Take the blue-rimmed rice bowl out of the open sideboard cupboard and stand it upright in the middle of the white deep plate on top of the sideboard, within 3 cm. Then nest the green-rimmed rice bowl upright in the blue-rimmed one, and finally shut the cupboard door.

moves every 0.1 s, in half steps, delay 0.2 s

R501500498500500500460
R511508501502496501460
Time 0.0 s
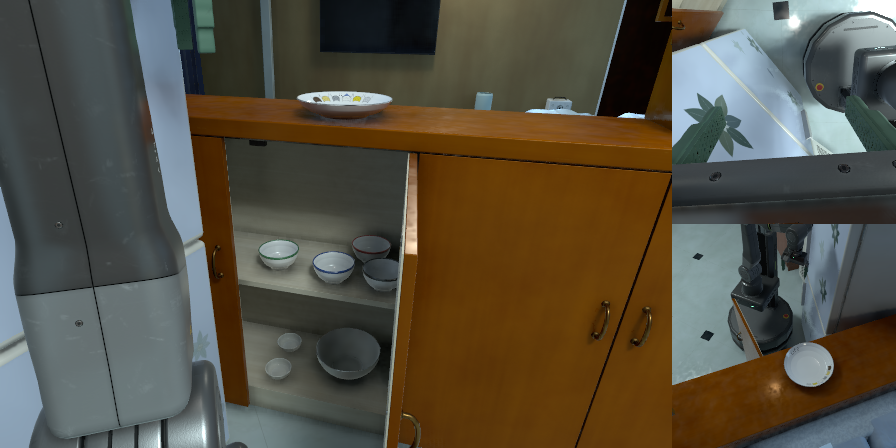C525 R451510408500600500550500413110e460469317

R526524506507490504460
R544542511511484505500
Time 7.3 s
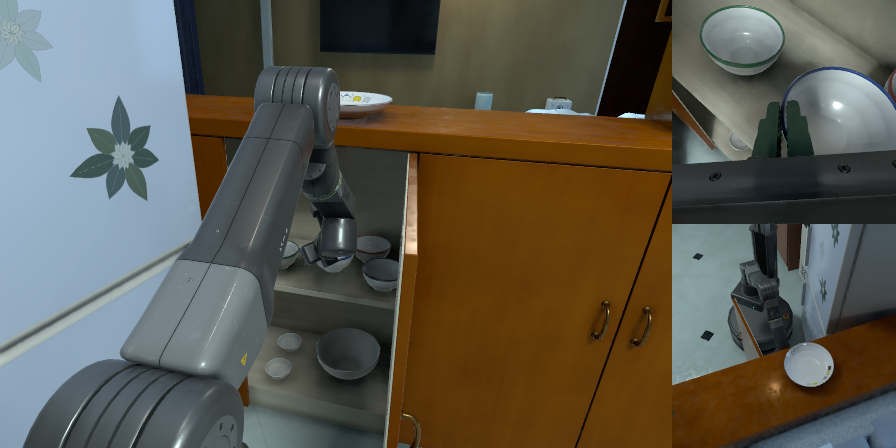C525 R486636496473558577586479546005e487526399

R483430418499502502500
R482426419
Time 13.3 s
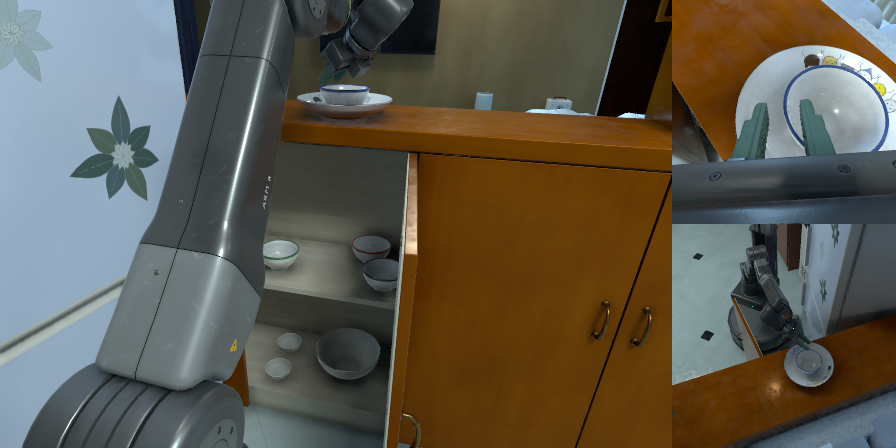C525 R496527496456558569575481563028e483492371

R479522418487500507500
R457544420482502509500
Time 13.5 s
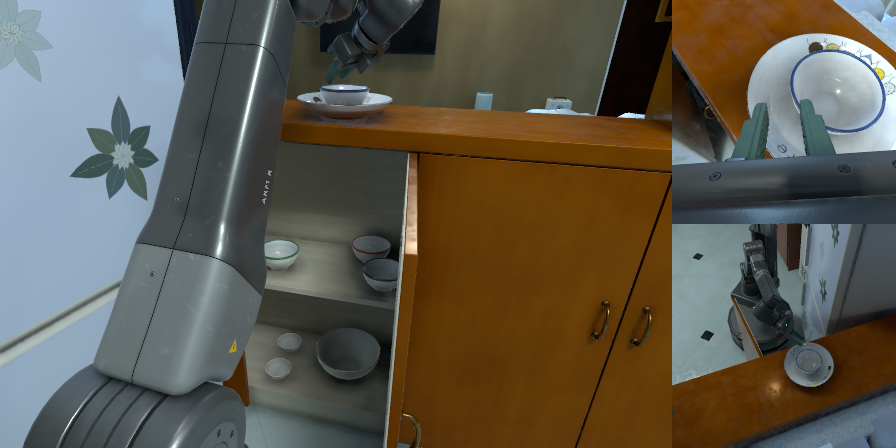C525 R499526488455559567575484564028e483488365

R448564429482504509500
R450576439483510512500
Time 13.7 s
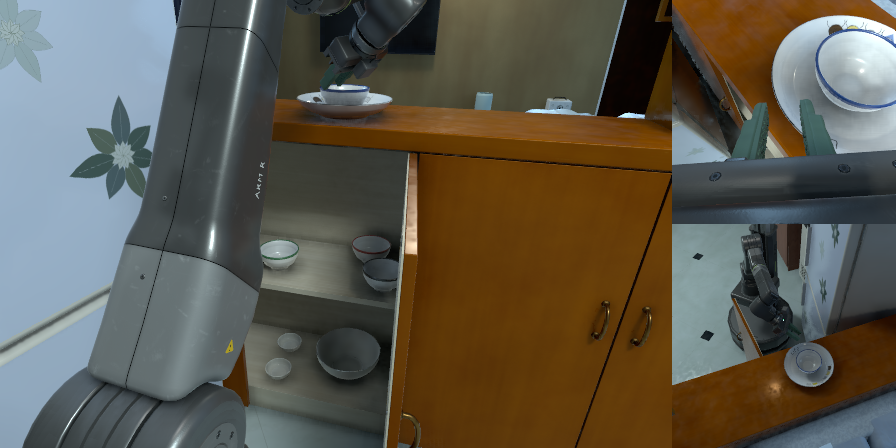C525 R495529479454561564576490565028e482484359

R457588456486516515500
R465594471488522514500
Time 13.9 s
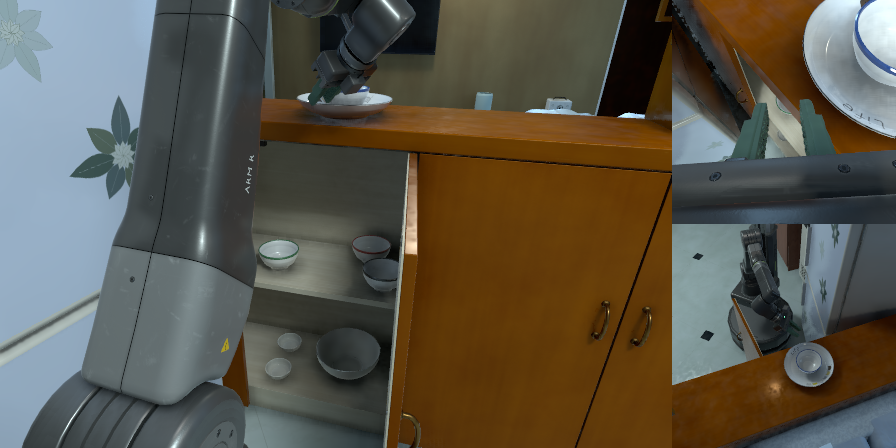C525 R488540470453564561578499562028e478479351

R473600486489526512500
R481604497494530513500
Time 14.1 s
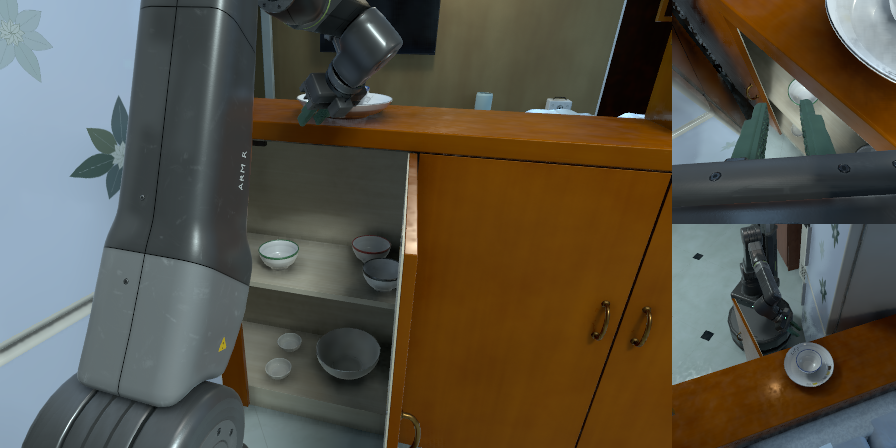C525 R485548468453564561582505557028e477479351

R488606510495532513500
R493604519496532512500
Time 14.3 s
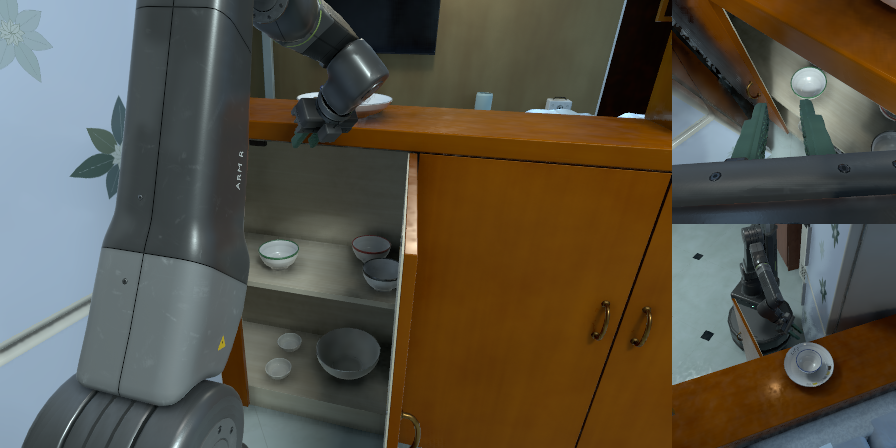C525 R482562467458563565588512545028e476479352

R496602530498528508500
R495600536499524506500
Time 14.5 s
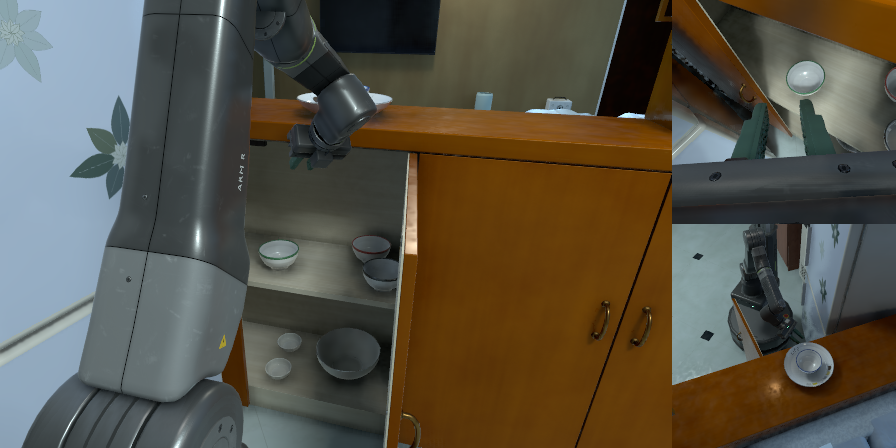C525 R481574469463562569593517534028e476482357

R497598541499520506500
R496594547500516504500
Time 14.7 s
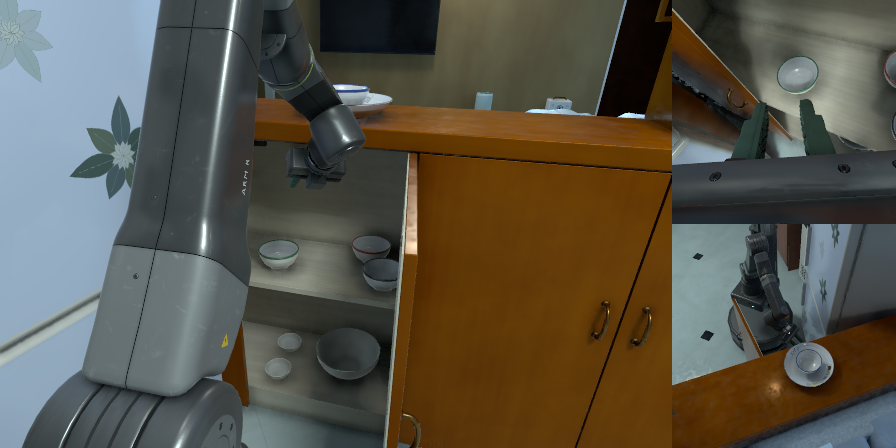C525 R481583473467562571594519527028e476484361

R494590553501512503500
R494588557501510503500
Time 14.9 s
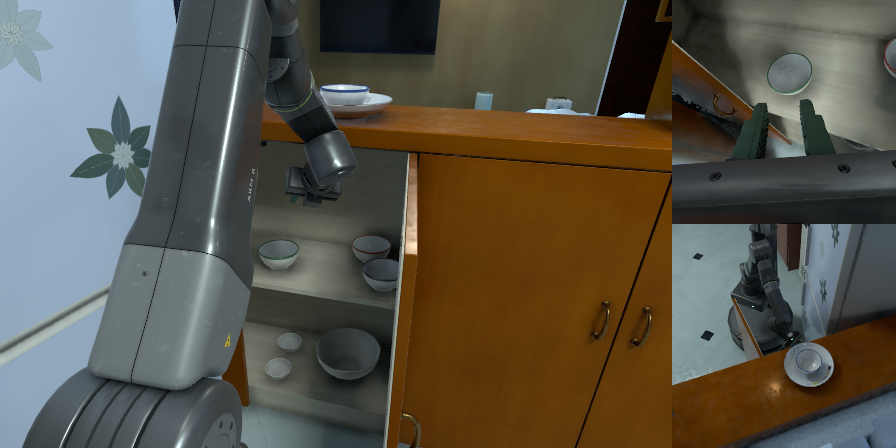C525 R480594478471561573596521520028e476489369

R494586560501506503500
R494584562502504501500
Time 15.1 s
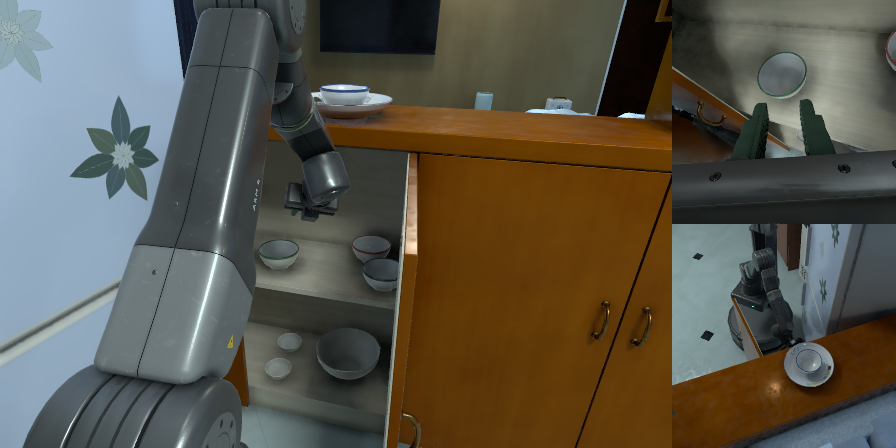C525 R480604484474561575596522516028e477496377

R494582566504502500500
R493578568
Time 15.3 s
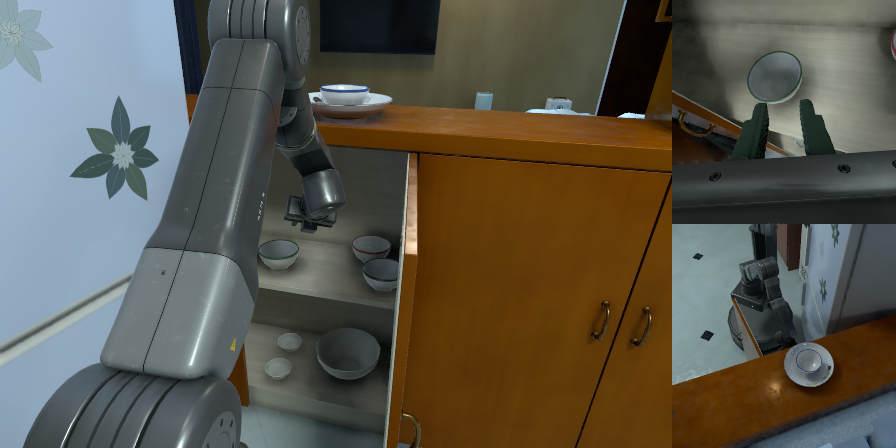C525 R479614491475561575596523514028e478504385

R494572566504498500500
R494562560504496500500
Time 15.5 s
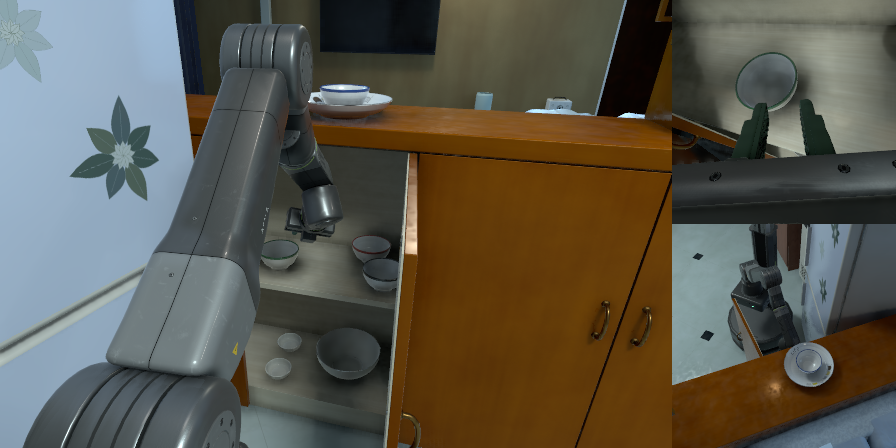C525 R479623499475560576596523514028e478514393

R497546546504496500500
R497528532505498498500
